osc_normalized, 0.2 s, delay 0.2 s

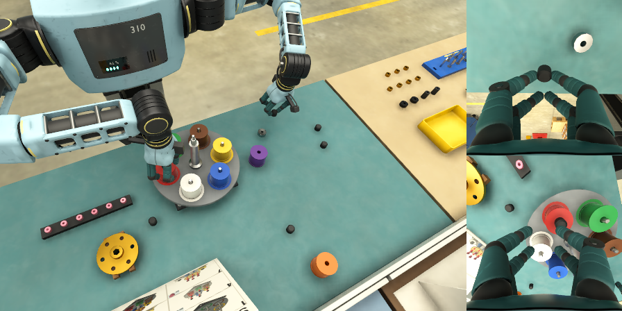R 377 -10 150, -2 0 -100, -84 54 2, 34, tips 19 -25 131, 19 25 131, -19 25 131, -19 -24 131. L 244 408 66, -21 0 -98, 1 -100 0, 17, tips 19 17 131, 19 -17 131, -19 -8 128, -19 8 128. Base. Camera 751 -51 783, -45 29 -84, 44 89 7

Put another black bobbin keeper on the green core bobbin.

[0.174, -0.146, -0.177, -0.003, -0.008, -0.385, 0.40, 0.000, 0.000, 0.000, 0.000, 0.000, 0.000, 0.000, 0.000, 0.000, 0.000, 0.000, 0.000, 0.096, -0.268, 0.094, 0.002, -0.006, 0.001, 0.95, 0.000, 0.000, 0.000, 0.000, 0.000, 0.000, 0.000, 0.000, 0.000, 0.000, 0.000, 0.000, 0.000, 0.000, 0.000]
